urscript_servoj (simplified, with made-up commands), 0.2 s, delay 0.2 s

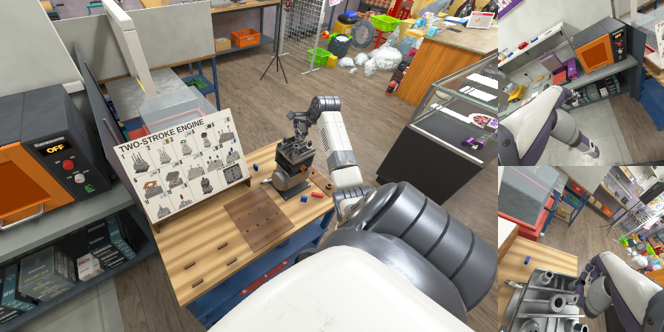R joints 12 38 35 76 28 -72 -7, 474 -685 242, 0 0 -100, 85 -52 0, 2, tips 18 33 106, 19 56 108, 7 43 72, -10 40 63, -21 40 57. L joints -13 67 52 118 85 -95 16, 395 466 515, 0 -17 -98, -100 -1 0, 96, tips 15 12 123, 21 -106 124, 4 -106 125, -13 -107 122, -28 -104 102. Torso joints 904. Base. Head -44 47. Camera 107 -56 816, 49 -48 -73, -70 -72 0
right: servoj([0.2073, 0.6663, 0.6157, 1.3266, 0.4818, -1.2501, -0.1220])
right: rq_move(250)
right: set_thumb([0.018, 0.033, 0.106])
right: set_index([0.019, 0.056, 0.108])
right: set_middle([0.007, 0.043, 0.072])
right: set_ring([-0.010, 0.040, 0.063])
right: set_little([-0.021, 0.040, 0.057])
left: servoj([-0.2273, 1.1722, 0.9090, 2.0513, 1.4773, -1.6526, 0.2783])
left: rq_move(0)
left: set_thumb([0.015, 0.012, 0.123])
left: set_index([0.021, -0.106, 0.124])
left: set_middle([0.004, -0.106, 0.125])
left: set_ring([-0.013, -0.107, 0.122])
left: set_little([-0.028, -0.104, 0.102])
set_torso([0.904])
set_base([0.000, 0.000, 0.0000])
set_head([-0.7696, 0.8189])

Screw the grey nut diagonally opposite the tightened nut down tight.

right: servoj([0.2355, 0.6134, 0.6022, 1.3731, 0.2654, -1.2813, 0.1435])
right: rq_move(255)
right: set_thumb([0.023, 0.065, 0.082])
right: set_index([0.026, 0.027, 0.081])
right: set_middle([0.007, 0.043, 0.067])
right: set_ring([-0.010, 0.041, 0.059])
right: set_little([-0.020, 0.041, 0.055])
left: servoj([-0.2270, 1.1744, 0.9067, 2.0521, 1.4774, -1.6508, 0.2809])
